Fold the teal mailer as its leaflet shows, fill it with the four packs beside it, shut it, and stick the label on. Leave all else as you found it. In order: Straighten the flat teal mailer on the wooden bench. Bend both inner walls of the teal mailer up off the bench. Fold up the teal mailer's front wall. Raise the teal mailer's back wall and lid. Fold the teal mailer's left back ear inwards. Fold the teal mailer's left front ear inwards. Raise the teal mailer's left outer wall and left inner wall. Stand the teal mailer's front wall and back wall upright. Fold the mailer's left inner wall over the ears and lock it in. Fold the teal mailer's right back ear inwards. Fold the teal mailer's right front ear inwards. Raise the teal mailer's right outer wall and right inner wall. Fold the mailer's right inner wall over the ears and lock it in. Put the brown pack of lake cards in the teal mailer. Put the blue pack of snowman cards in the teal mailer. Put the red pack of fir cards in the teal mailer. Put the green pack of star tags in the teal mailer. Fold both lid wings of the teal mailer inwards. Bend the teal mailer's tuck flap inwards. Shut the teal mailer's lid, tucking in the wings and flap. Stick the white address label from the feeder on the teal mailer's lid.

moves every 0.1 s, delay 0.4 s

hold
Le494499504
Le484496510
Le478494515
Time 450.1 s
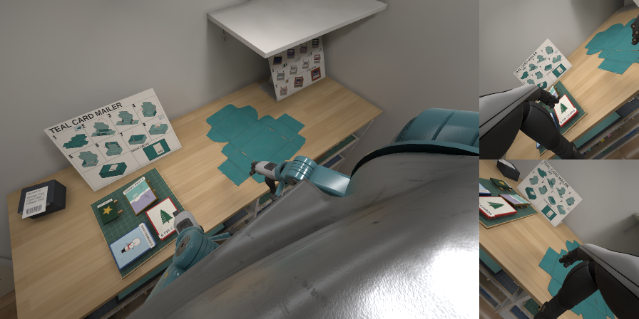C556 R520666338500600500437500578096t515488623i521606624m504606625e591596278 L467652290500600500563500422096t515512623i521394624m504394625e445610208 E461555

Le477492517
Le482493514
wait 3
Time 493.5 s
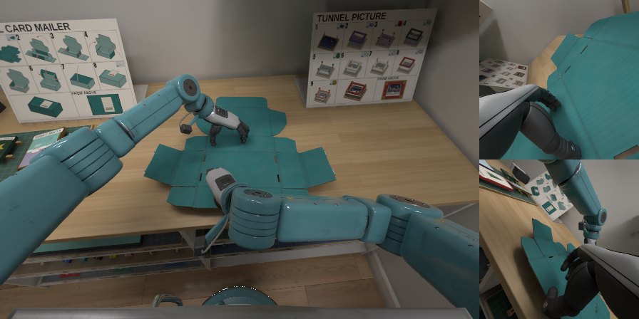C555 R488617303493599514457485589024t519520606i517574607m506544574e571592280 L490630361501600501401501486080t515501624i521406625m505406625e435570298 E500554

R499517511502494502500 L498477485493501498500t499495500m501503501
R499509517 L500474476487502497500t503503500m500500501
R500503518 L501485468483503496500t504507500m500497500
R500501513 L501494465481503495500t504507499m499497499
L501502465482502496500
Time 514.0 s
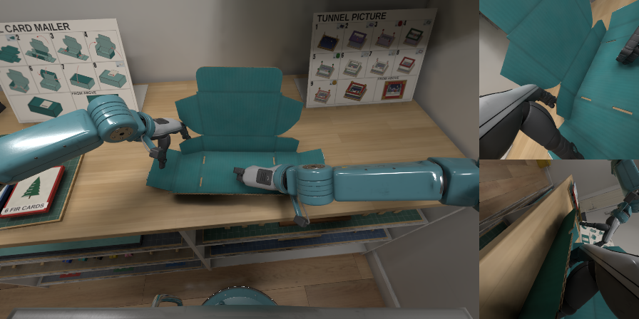C555 R512630326505585553402494519079t513498624i518594625m504592625e601567286 L453619342496600498456496410096t515512623i521394624m504394625e387566275 E500554

L527502500508521502500i507500500
L533502507509521502500i510499501m503496499e513503515
L536505512509520501500i511497500m504493498e517504519
L533511514508518501500i513495500m504493498
L530517513507514499500i514495499m505492498
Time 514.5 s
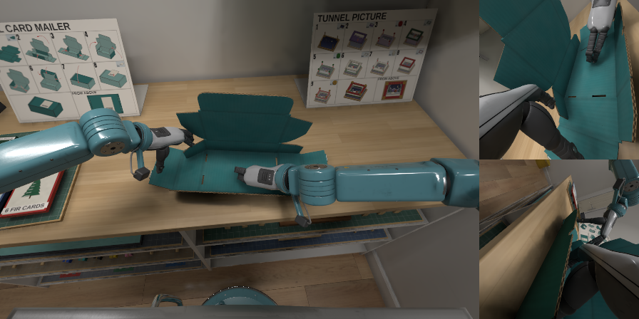C555 R512630326505584553402493519082t514494623i517592625m504592625e602567285 L455619337493599511432503427096t515512623i514394624m502396626e384565272 E500554

L526521509506511499500i516496499m505492498
L522511494503509501500i517494499m506492498
L519497477i518491498
L518486469i519490497m506494497
L517482469498506503500i519486496
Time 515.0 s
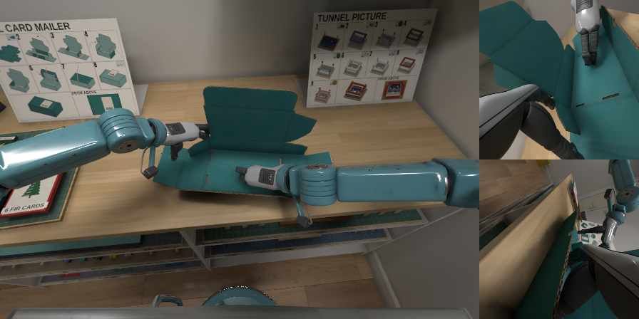C555 R513630326506584553402494520086t516489623i516590625m504592625e602567286 L464619346497595530417515446096t515512623i513397624m502397626e389567277 E500554

L517486477i519486495m502496498
L512492489i516483493m499500500
Rt502511502 Li511492496m496504502
Ri503499501 Li506497498m496505502
Rt502509501 L501501501i503499499
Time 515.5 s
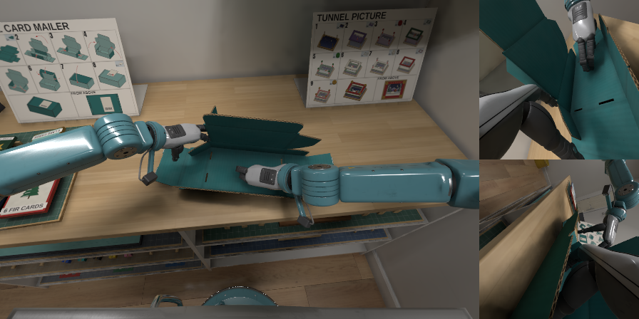C555 R513628326504584554402492519088t517487622i515588624m504592625e603567285 L467616343500594535416519450096t515512623i517400626m506392625e386567274 E500554

L499496511i501501500
L496491524i499502501
Rt503508501 L492491533i496504502
L491495534i495505502
L489498534i495504502
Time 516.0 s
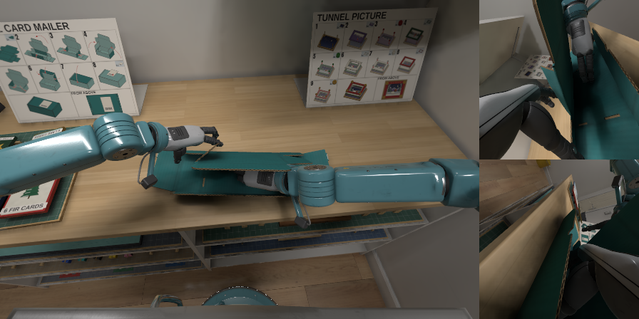C555 R512630325505584553402494519085t513492623i518594625m504592625e601567285 L470613338500594534413518453096t515512623i533388621m504393625e386566275 E500554

Rt503507501 L488501534i496504501
L487504533i496505502
L486506531i496505501
L482508528i496507502
Rt503506501 L478509525i495506502
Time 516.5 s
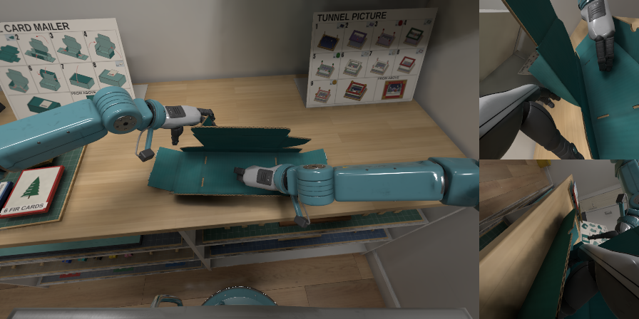C555 R512630326506585553402495519084t512495623i518597625m504592625e601567286 L466610353501594534413517454096t515512623i528393623m504393625e390562281 E500554

L472508517i497500501
L469505508i499495499e492497494
L468499498i501494498
L471495492
L482497493i501497499
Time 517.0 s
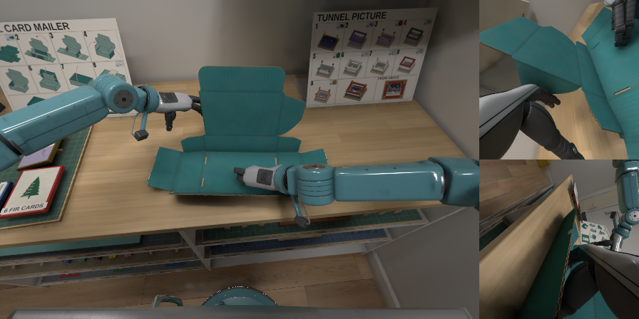C555 R512630326506585553402495519084t512495623i518597625m504592625e601567286 L459612367501594534413517454096t515512623i522400625m504393625e394561285 E500554

L493499498
hold
hold
L502502495495494500500
L505503490490489500500
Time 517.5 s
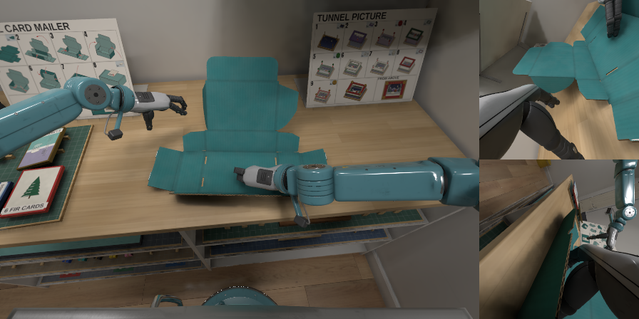C555 R512630326506585553402495519084t512495623i518597625m504592625e601567286 L444612368501594535413517454096t515512623i521398625m504393625e388560280 E500554

L506502488488486500500
L506503487487486500500
L506503488488486500500
L506505489488486500500
L505508491487486500500
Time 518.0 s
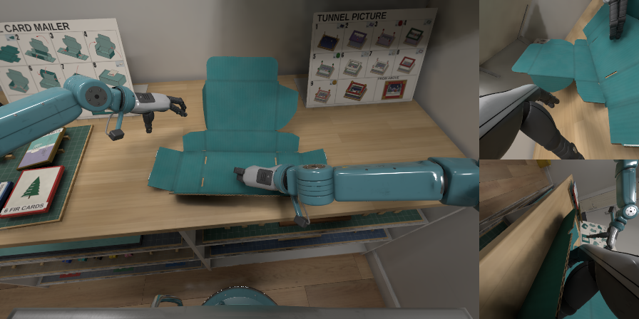C555 R512630326506585553402495519084t512495623i518597625m504592625e601567286 L444612365498596528417514446096t515512623i521396625m504393625e387559280 E500554

L505510493487486500500
L505512496488486500500
L505514498488486500500e512501510
L505516498488486500500e514501511
L505515497488488500500
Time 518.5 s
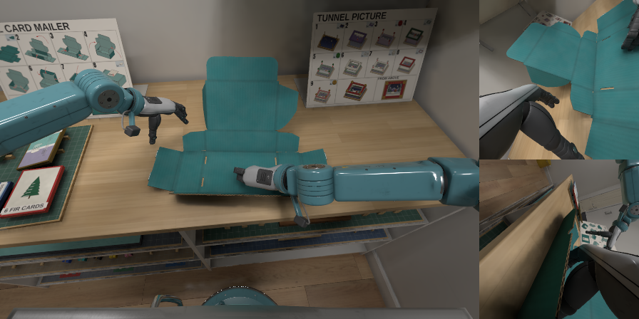C555 R512630326506585553402495519084t512495623i518597625m504592625e601567286 L447615358494600505433499425096t515512623i521396625m504393625e389557282 E500554

L502510491492495500500
L499505484498504499500
L498502481501509499500
L499500482503512498500
L501500483504513498500
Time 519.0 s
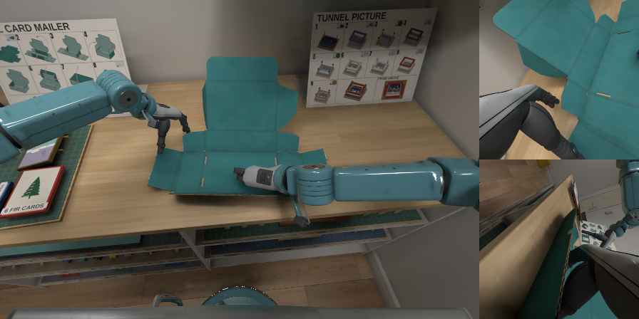C555 R512630326506585553402495519084t513495623i518597625m504592625e601567286 L450622355496598481454481413096t515512623i521396625m504393625e396559287 E500554

L503500483506514499500
L505499484507514499500i500498499
L507499486507513499500
L505500492505508499500
hold
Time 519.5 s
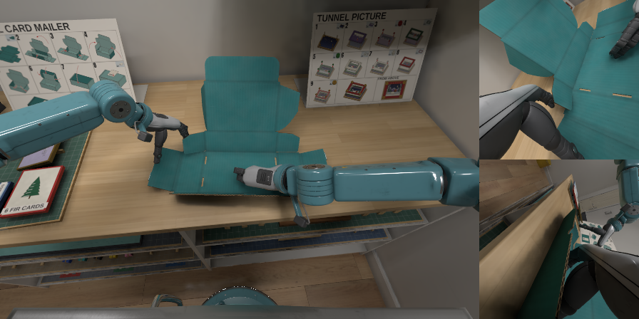C555 R512630326506585553402495519084t512495623i518597625m504592625e601567286 L450622345495598483441484421096t515512623i521395625m504393625e390559282 E500554

L500500501500500500500i501496499
Li501495498
hold
Li501497499
L504500498503503501500
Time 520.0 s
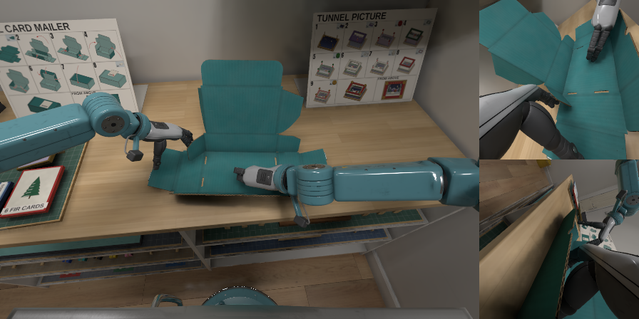C555 R512630326506585553402495519084t512495623i518597625m504592625e601567286 L452622340494600495428492431096t515512623i521397625m504393625e386560278 E500554

L510497493508507502500
L517496490511509502500i501501500
L522496492513508501500i501502501
L525497497513508499500
L524498504512508498500
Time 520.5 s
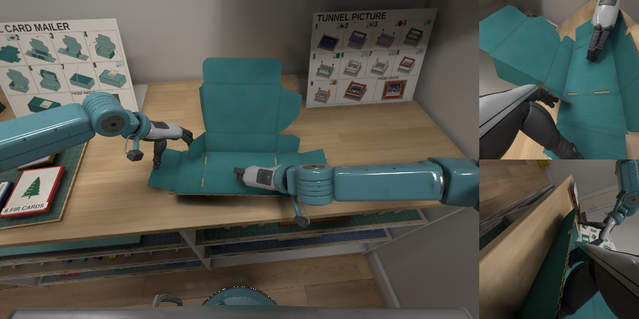C555 R512630326506585553402495519084t512495623i518597625m504592625e601567286 L453622340494600496427493432096t515512623i521391623m504393625e386560278 E500554

L522502511510508498500e509506508
L518507517509509499500i500499500e511504510
L514511519508508499500
L512514518508505497500
L508508508506503497500i499500500
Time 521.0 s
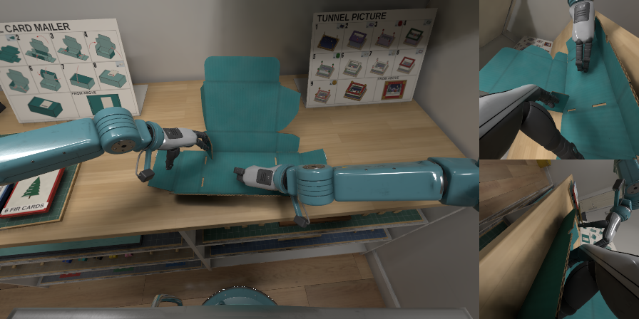C555 R512630326506585553402495519084t512495623i518597625m504592625e601567286 L464619338494598519418506443096t515512623i522394624m504393625e387563277 E500554

L504491493
L500478482m500498500
L499474477
L499480483
L499491492500500500500
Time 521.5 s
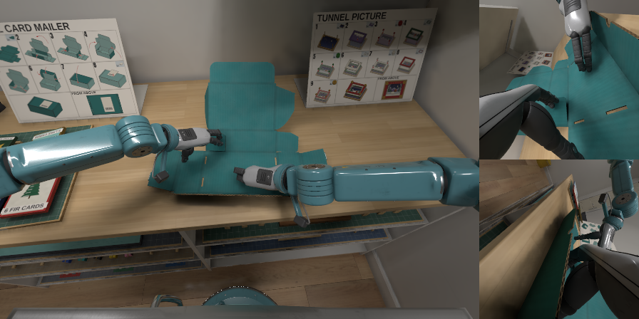C555 R512630326506585553402495519084t512495623i518597625m504592625e601567286 L471624346500594533413516454096t515512623i522394624m504395625e392566280 E500554

Lm500501500
hold
hold
L489498485497501500500
L478494468494502500500
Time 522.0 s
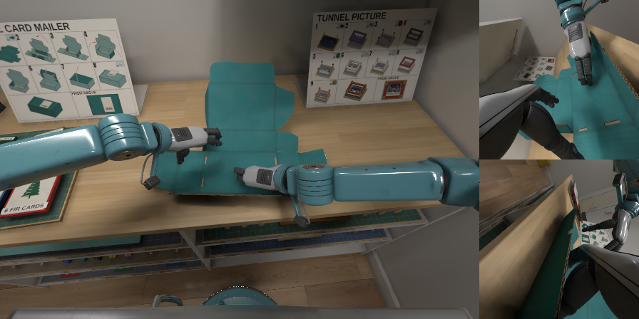C555 R512630326506585553402495519084t513495623i518597625m504592625e601567286 L472613337501594535413517455096t515512623i521394624m504393625e387564277 E500554

L473492461493502501500
L474493461493502501500
L475494462493502500500
L475496461493502500500
L477503460492502501500
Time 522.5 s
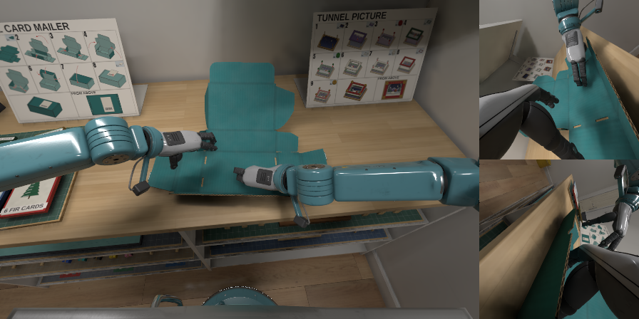C555 R512630326506585553402495519084t513495623i518597625m504592625e601567286 L467612330501595531412515455096t515512623i521394624m504394625e382561272 E500554

L479511460492502501500
L480516461493502501500
L482519464493502501500
L487526476494502500500
L492530492
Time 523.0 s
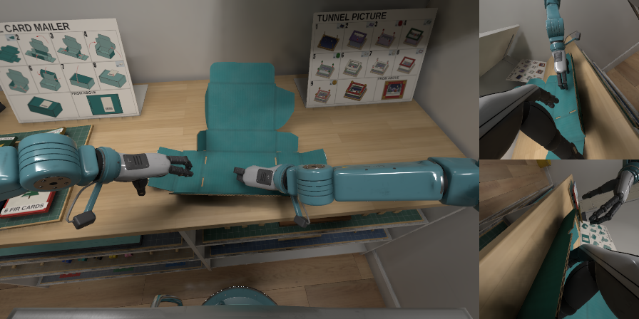C555 R512630326506585553402495519084t513495623i518597625m504592625e601567286 L455609311501598521410510457096t515512623i521394624m504394625e370552256 E500554

L495519510498500502500
L498502524498500503500
L499492530498500504500
L500491530498500504500e507502522
L505492528499501503500m500499500e509502525
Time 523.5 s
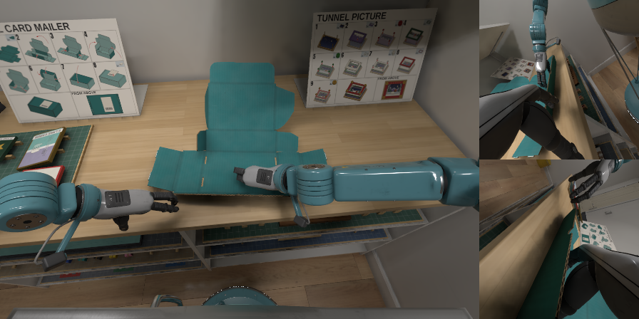C555 R512630326506585553402495519084t512495623i518597625m504592625e601567286 L447620293501600510409505459096t515512623i521394624m504394625e366549245 E500554

L511493526499503503500
L517494523499504502500
L521495521499505502500
L524498516499506501500
L526499511499507499500
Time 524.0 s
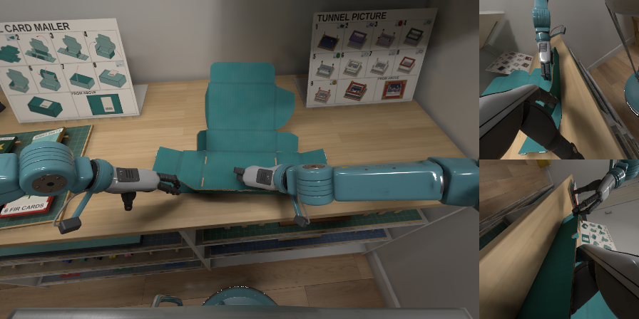C555 R512630326506585553402495519084t513495623i518597625m504592625e601567286 L446619307495600506409498460096t515512623i521394624m505395626e370551256 E500554

L528502505499507498500m499498499
L528504500498508497500m500500499
L525509493496509496500i501498499
L520509490496510495500i501498499m500501500
L512494499497506496500
